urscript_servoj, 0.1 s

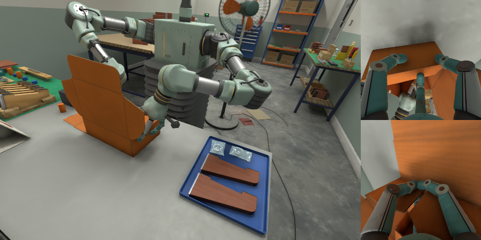R joints 105 20 -140 119 -160 65 137, 517 -121 12, 55 3 -83, -73 50 -46, 4, tips 0 -13 147, 5 -4 142, -10 -3 145. L joints 70 42 -70 106 -128 88 63, 526 131 85, 22 -38 -90, 88 47 1, 53, tips 0 41 147, 35 -20 147, -18 -11 140. Torso joints 258. Base. Camera 917 474 476, -75 -37 -55, -48 87 8
servoj([1.8259, 0.3552, -2.4393, 2.0844, -2.7912, 1.1333, 2.3860]) # right
rq_move(248) # right
set_thumb([0.000, -0.013, 0.147]) # right
set_index([0.005, -0.004, 0.142]) # right
set_middle([-0.010, -0.003, 0.145]) # right
servoj([1.2298, 0.7372, -1.2274, 1.8545, -2.2366, 1.5396, 1.0918]) # left
rq_move(160) # left
set_thumb([0.000, 0.041, 0.147]) # left
set_index([0.035, -0.020, 0.147]) # left
set_middle([-0.018, -0.011, 0.140]) # left
set_torso([0.258])
set_base([0.000, 0.000, 0.0000])

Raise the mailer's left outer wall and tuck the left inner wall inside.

servoj([1.7792, 0.3539, -2.4513, 2.0647, -2.8574, 1.1435, 2.4083]) # right
rq_move(255) # right
set_thumb([0.000, 0.001, 0.140]) # right
set_index([-0.009, -0.005, 0.136]) # right
set_middle([0.011, -0.007, 0.135]) # right
servoj([1.2783, 0.6544, -1.3450, 1.8653, -2.3995, 1.6331, 1.1935]) # left
rq_move(118) # left
set_thumb([0.000, 0.038, 0.147]) # left
set_index([0.033, -0.019, 0.147]) # left
set_middle([-0.054, -0.029, 0.148]) # left
set_torso([0.257])
set_base([0.000, 0.000, -0.0013])
